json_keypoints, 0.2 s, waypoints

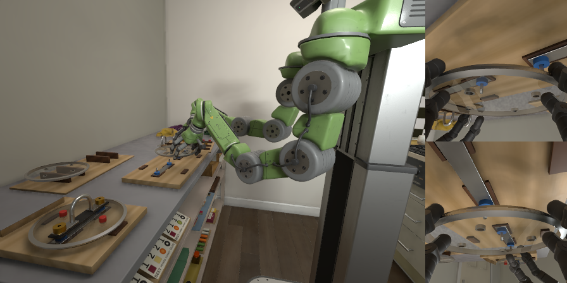R 582 -293 86, 14 57 -81, -97 24 0, 102, tips 18 -60 147, 18 59 147, -18 58 147, -18 -58 147. L 543 -173 83, 46 -35 -82, 62 79 1, 102, tips 18 59 146, 18 -58 147, -18 -58 147, -18 58 147. Base. Camera 237 708 344, 19 -96 -22, -98 -20 3
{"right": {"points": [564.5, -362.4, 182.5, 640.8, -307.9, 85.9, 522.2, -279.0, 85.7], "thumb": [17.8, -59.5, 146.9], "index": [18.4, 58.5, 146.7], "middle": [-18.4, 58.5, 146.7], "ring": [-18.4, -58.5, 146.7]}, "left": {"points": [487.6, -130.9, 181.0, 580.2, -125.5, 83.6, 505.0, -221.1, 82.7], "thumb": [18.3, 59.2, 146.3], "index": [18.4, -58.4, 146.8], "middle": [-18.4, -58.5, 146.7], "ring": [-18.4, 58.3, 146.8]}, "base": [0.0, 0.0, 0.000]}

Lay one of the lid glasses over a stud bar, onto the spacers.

{"right": {"points": [564.4, -401.8, 182.4, 633.2, -344.4, 86.3, 528.8, -320.7, 85.4], "thumb": [15.5, -50.1, 148.3], "index": [18.4, 58.5, 146.8], "middle": [-18.4, 58.8, 146.6], "ring": [-18.4, -58.5, 146.8]}, "left": {"points": [485.7, -175.8, 182.4, 574.3, -178.9, 85.7, 507.1, -261.2, 85.1], "thumb": [16.4, 50.5, 147.0], "index": [18.4, -57.9, 146.7], "middle": [-18.4, -57.9, 146.7], "ring": [-18.4, 57.9, 146.7]}, "base": [0.1, -0.1, 0.000]}
